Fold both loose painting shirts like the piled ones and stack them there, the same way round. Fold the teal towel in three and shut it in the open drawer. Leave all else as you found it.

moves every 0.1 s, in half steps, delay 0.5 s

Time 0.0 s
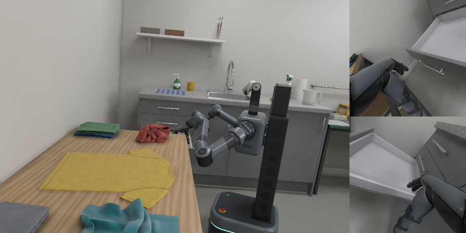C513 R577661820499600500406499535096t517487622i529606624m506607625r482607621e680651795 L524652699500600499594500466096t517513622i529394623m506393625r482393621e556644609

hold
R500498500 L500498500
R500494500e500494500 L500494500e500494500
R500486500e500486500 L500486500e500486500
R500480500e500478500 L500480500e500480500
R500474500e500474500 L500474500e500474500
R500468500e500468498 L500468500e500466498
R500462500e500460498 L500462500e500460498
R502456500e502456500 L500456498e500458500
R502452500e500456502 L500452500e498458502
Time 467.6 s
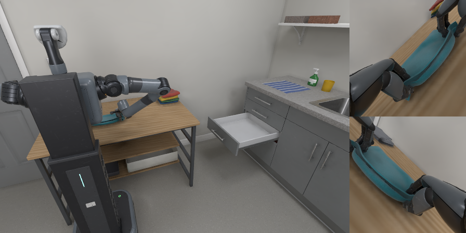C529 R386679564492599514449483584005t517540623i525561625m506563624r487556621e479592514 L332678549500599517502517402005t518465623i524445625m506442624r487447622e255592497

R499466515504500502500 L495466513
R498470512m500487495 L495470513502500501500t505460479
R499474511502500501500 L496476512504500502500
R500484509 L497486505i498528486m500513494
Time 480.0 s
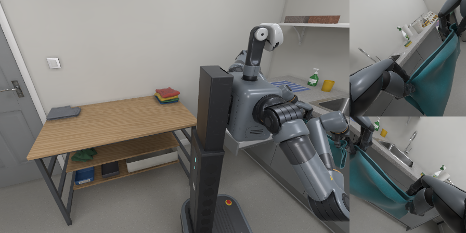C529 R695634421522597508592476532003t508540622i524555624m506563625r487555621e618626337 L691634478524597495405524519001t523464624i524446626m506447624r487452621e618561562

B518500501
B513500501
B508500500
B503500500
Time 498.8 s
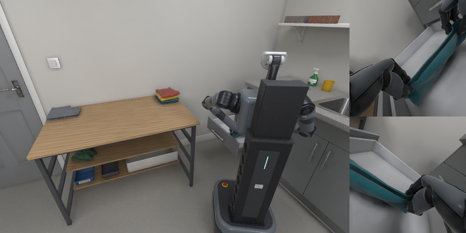C529 R691738623495598518473481594004t515540623i525558625m506562624r487549619e726672510 L637738606498598519509519402002t517465624i524447626m506445625r487450622e565646569

R508534489495500497500 L502536488496500500500
R505520496 L500522491
hold
R503502499
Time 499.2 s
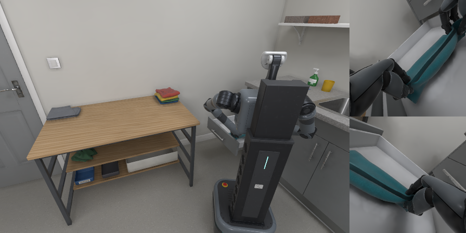C529 R693746617496599515473484595004t515540623i525558625m506562624r487549619e725673507 L640746600498599515509516402002t517465624i524447626m506446625r487450622e569651566

hold
Rt507537479m500487495 Lt506458478
Rt505524488i499486493m500494497r499506501 Lt504470487i499517492m500505496r500495500
R503500499497500501500t502497499i501505499m500506500r498519502 L496504498497500501500t501498498i501494499m500489499r499486500
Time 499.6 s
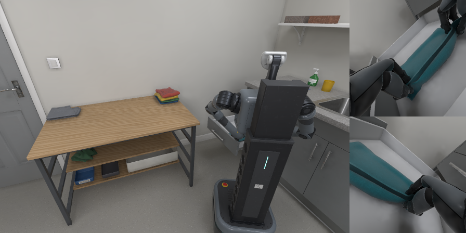C529 R694753615497599512472487595004t515540623i524558625m506562624r487549619e724674507 L641753597499599512509512401002t517465624i524447626m506446625r487450622e572655564

Rt501477501i502518500m500514500r498523502 Lt500517500i502478500m500478500r498477500
R503500499498500499500t502474501i502519500m500514500r498519501 Lt500521500i502479500m500481500r498477499
Rt501477500i502516500m500511500r499513500 L501500498498500499500t500520500i502479498m500484500r499487498
R499498497498500499500t500492500i501505500m500504500 L502498496t500508499i501486497m500492499r499494499
Rt500499500 L502498496498500499500t500501500m500498500
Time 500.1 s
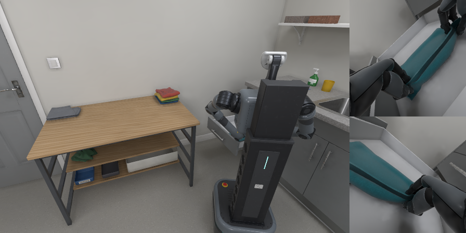C529 R694754614497599512472487595005t515540623i525559625m506563624r487552619e723674507 L641753597499599512509512401004t517465624i524446626m506443625r487446623e572655564

R500500496t500502500i500498500m500499500r500501500 Li500501500m500502500r500499500
R500500496t500502500 L502498496497500501500i499505501
R500498496498500499500 L502498496
R500498496 L502498496498500499500i500503501
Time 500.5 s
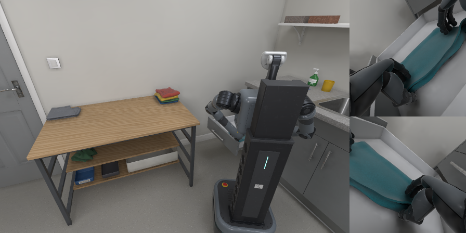C529 R695754614497599511472489595049t517514623i527579625m506579624r485576621e724673507 L640754597499599511509511401047t517485624i526421625m506421625r485423621e571655564

R503498495 L501500494
R503498495497500501500 L501498494
R503496495 L503494495497500501500
R502488492498500499500 L503488495
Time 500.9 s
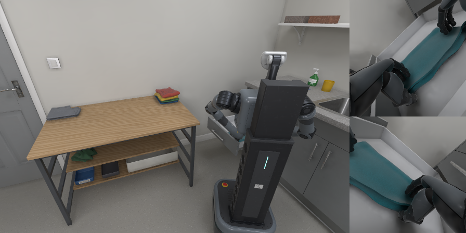C529 R695753613497599510472490595047t517515623i526578625m506578624r485578621e724673507 L641753596499600509509510401047t517485624i527420624m506421624r485422621e571655564

R503482490496500498500 L502482492497500501500
R501476494498500499500 L501476494
R501472498 L501472498501500498500
R500468500502500501500 L500468500503500499500e493482512
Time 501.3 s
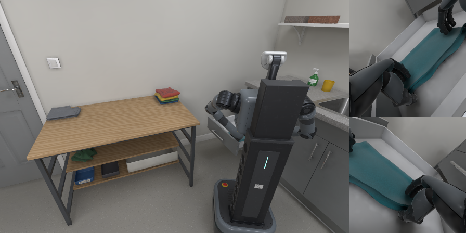C529 R695753612497600509472491596046t517516623i526578625m506578624r485578621e725673506 L641753595499600509509509401046t517485624i526422625m506422624r485422621e571655564

R499464502504500502500 L499464502504500502500
R499458502504500502500 L500458504504500502500
R496456503 L499456506
R498472504 L499472502
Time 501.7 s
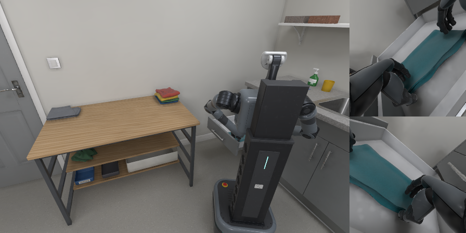C529 R696749611498600507472492596046t517516623i526578625m506578624r485578621e728671505 L642750593499600507509507401046t517485624i526422625m506422624r485422621e570653565

hold
R500500500 L500500500
hold
R500496500503500499500t500502500i500497500m500498500r500497500 L500496500
